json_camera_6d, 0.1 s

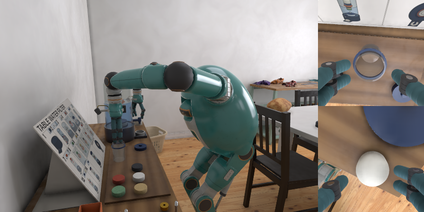R -141 63 1378, 2 97 23, -69 -15 71, 63, tips 0 -41 146, 12 39 147, -12 39 147. L -176 128 865, 2 98 22, -21 -21 95, 57, tips 0 38 145, 12 -36 147, -12 -36 147. Base. Camera 438, -2 -97 -23
{"right": {"position": [-0.141, 0.063, 1.378], "rotation": [-0.723, 0.171, -0.669, -0.691, -0.151, 0.707], "gripper": 0.063, "thumb": [0.000, -0.041, 0.146], "index": [0.012, 0.039, 0.147], "middle": [-0.012, 0.039, 0.147]}, "left": {"position": [-0.176, 0.128, 0.865], "rotation": [-0.977, 0.067, -0.202, -0.212, -0.209, 0.955], "gripper": 0.057, "thumb": [0.000, 0.038, 0.145], "index": [0.012, -0.036, 0.147], "middle": [-0.012, -0.036, 0.147]}, "base": [0.000, 0.000, 0.000]}

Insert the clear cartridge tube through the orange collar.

{"right": {"position": [-0.141, 0.064, 1.378], "rotation": [-0.723, 0.171, -0.669, -0.691, -0.151, 0.707], "gripper": 0.063, "thumb": [0.000, -0.041, 0.146], "index": [0.012, 0.040, 0.147], "middle": [-0.012, 0.039, 0.147]}, "left": {"position": [-0.176, 0.130, 0.865], "rotation": [-0.977, 0.064, -0.204, -0.213, -0.210, 0.954], "gripper": 0.057, "thumb": [0.000, 0.038, 0.145], "index": [0.012, -0.036, 0.147], "middle": [-0.012, -0.036, 0.147]}, "base": [0.000, 0.000, 0.000]}
